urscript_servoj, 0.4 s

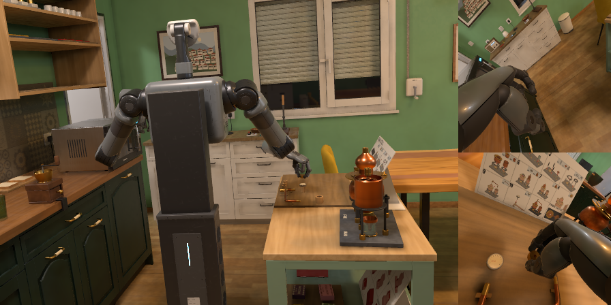R joints 20 29 -21 73 2 -102 127, 540 -434 902, 8 -3 -100, -37 -93 0, 17, tips 17 30 123, 25 63 125, 6 64 124, -13 42 57. L joints 10 38 10 126 39 -97 13, 521 352 1167, 0 0 -100, -100 9 0, 17, tips 17 -23 108, 26 -69 109, 6 -44 75, -13 -40 67. Torso joints 810. Base. Camera -1575 -388 1464, 97 14 -20, 13 -99 -8
servoj([0.3499, 0.5077, -0.3698, 1.2760, 0.0326, -1.7880, 2.2155]) # right
rq_move(210) # right
set_thumb([0.017, 0.030, 0.123]) # right
set_index([0.025, 0.063, 0.125]) # right
set_middle([0.006, 0.064, 0.124]) # right
set_ring([-0.013, 0.042, 0.057]) # right
servoj([0.1794, 0.6549, 0.1719, 2.1983, 0.6885, -1.6933, 0.2304]) # left
rq_move(210) # left
set_thumb([0.017, -0.023, 0.108]) # left
set_index([0.026, -0.069, 0.109]) # left
set_middle([0.006, -0.044, 0.075]) # left
set_ring([-0.013, -0.040, 0.067]) # left
set_torso([0.810])
set_base([0.000, 0.000, 0.0000])

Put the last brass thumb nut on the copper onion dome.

servoj([0.1226, 0.7255, -0.2284, 1.6254, 0.1036, -1.7536, 1.9462]) # right
rq_move(250) # right
set_thumb([0.018, 0.042, 0.120]) # right
set_index([0.024, 0.056, 0.123]) # right
set_middle([0.006, 0.060, 0.122]) # right
set_ring([-0.013, 0.042, 0.056]) # right
servoj([0.1798, 0.6556, 0.1732, 2.1986, 0.6891, -1.6937, 0.2302]) # left
set_ring([-0.013, -0.040, 0.066]) # left
